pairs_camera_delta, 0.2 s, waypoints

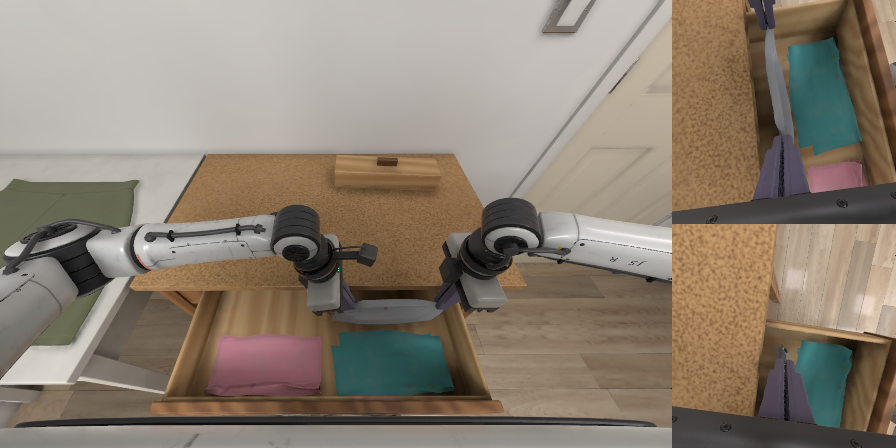R 230 169 514, 0 64 77, 0 77 -64, 2. L 27 169 511, 31 61 73, 1 77 -64, 3. Base. Head 0 50. Camera 1300, 0 -64 -77

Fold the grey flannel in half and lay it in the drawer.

R: position x=+0 y=+14 z=-4 rotation rx=+0.0 ry=+0.1 rz=+0.0 grip=-2 | L: position x=-1 y=+14 z=-3 rotation rx=+0.0 ry=-0.1 rz=+0.1 grip=-3 | head pan=+0.2 tilt=-0.1
